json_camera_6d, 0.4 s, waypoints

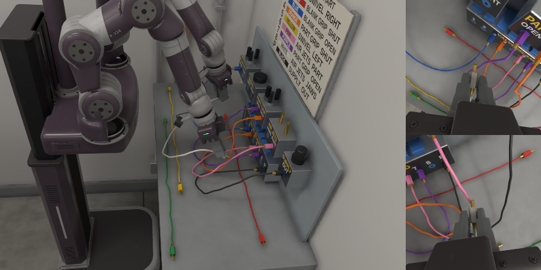R 54 50 1068, 37 76 53, -10 60 -79, 15. L 67 -138 1210, 19 61 77, 53 59 -60, 15. Base. Camera 888, 9 -75 -65
{"right": {"position": [0.054, 0.050, 1.068], "rotation": [0.924, -0.238, -0.299, -0.100, 0.603, -0.791], "gripper": 0.015}, "left": {"position": [0.067, -0.138, 1.210], "rotation": [0.824, -0.526, 0.212, 0.534, 0.593, -0.603], "gripper": 0.015}, "base": [0.000, 0.000, 0.000]}

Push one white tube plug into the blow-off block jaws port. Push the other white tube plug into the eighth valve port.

{"right": {"position": [0.068, 0.022, 1.116], "rotation": [0.871, -0.439, -0.222, 0.104, 0.604, -0.790], "gripper": 0.000}, "left": {"position": [0.103, -0.133, 1.191], "rotation": [0.909, -0.417, -0.021, 0.282, 0.650, -0.706], "gripper": 0.000}, "base": [0.000, 0.000, 0.000]}
